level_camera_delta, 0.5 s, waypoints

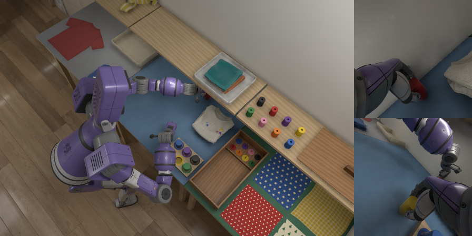R -28 1582 739, 3 100 9, 27 -9 96, 34, tips 15 21 125, 23 70 126, 7 70 125, -10 42 58. L 221 1582 1017, 22 97 14, -82 26 -52, 35, tips 15 -21 124, 24 -71 125, 6 -71 125, -10 -41 58. Base. Camera 2353, 1 88 47, 100 -1 0

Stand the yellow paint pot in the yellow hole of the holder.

R500487500500500500485t501512497i499494499m500494499r500500499 L498486499500500500485t501488498i499507499m500505498r500499499 B500500500
